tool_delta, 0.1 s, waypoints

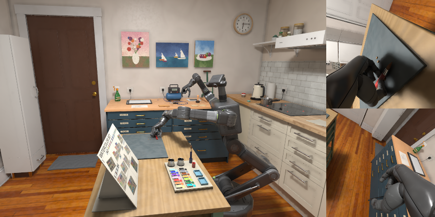R 236 349 2022, 0 100 0, -96 0 26, 32, tips 15 14 124, 15 79 125, 7 44 74, -10 41 66, -22 39 59. L -53 625 1536, 8 84 -54, 99 0 14, 1, tips 18 -35 105, 18 -58 107, 7 -44 72, -10 -40 64, -21 -39 58. Base. Camera 632, 0 23 97, 100 0 0

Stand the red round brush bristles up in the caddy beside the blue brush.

R500500500500500500499t500500500i500500500m500500499r500500500l500500499 L489500483499500499499t501495498i502507497m500500496r500500495l501500497 B500500500
